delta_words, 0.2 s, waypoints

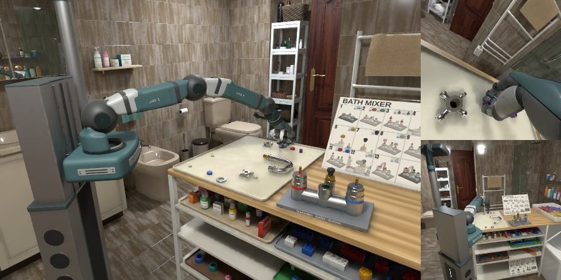R 328 457 1272, 0 100 0, 89 0 45, 5, tips 15 36 124, 24 55 125, 7 57 125. Base. Camera 1359, -1 31 95, 100 4 0

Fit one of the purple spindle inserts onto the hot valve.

R right 0 tipaway 0 close 5t501514495i498494498m499493498 B500500500
